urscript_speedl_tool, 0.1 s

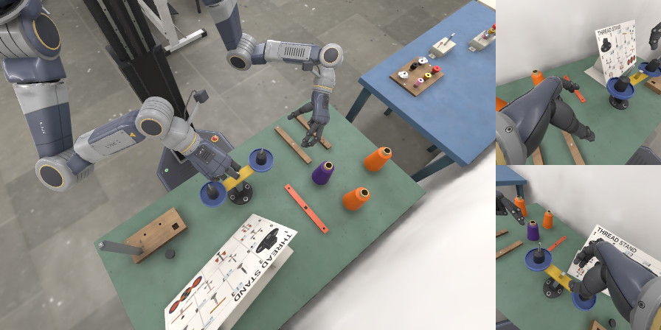R -66 621 269, 17 97 16, 77 -3 -63, 36, tips 15 21 124, 24 72 125, 6 72 125, -10 40 66, -21 39 60. L 159 698 429, -57 79 -23, -38 0 93, 96, tips 15 11 124, 24 -103 125, 6 -104 125, -10 -40 66, -22 -39 60. Base. Camera 900, -1 92 40, 100 1 0

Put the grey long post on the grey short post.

speedl(in_tool([-0.223, -0.068, -0.060, -0.01, 0.43, 0.09]), a=5) # right
rq_move(161) # right
set_thumb([0.000, 0.000, 0.000]) # right
set_index([0.000, 0.000, 0.000]) # right
set_middle([0.000, 0.000, 0.000]) # right
set_ring([0.000, 0.000, 0.000]) # right
set_little([0.000, 0.000, 0.000]) # right
speedl(in_tool([0.000, 0.000, 0.000, 0.00, 0.00, 0.00]), a=5) # left
rq_move(0) # left
set_thumb([0.000, 0.000, 0.000]) # left
set_index([0.000, 0.000, 0.000]) # left
set_middle([0.000, 0.000, 0.000]) # left
set_ring([0.000, 0.000, 0.000]) # left
set_little([0.000, 0.000, 0.000]) # left
set_base([0.000, 0.000, 0.00])
